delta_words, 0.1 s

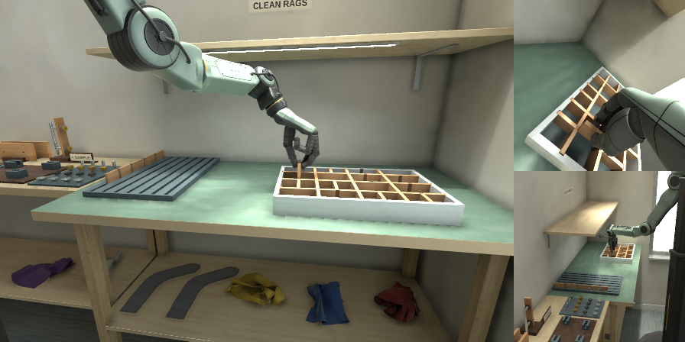R 127 202 778, -1 100 -8, 99 0 -13, 4, tips 20 44 148, 31 68 150, 8 67 150, -14 46 71. Base. Camera 295, 0 28 96, 100 2 0

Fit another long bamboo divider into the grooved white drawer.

R left 1 down 3 near 2 tipaway 3 close 4t502515495i499494498m499492497r500500500 B500500500
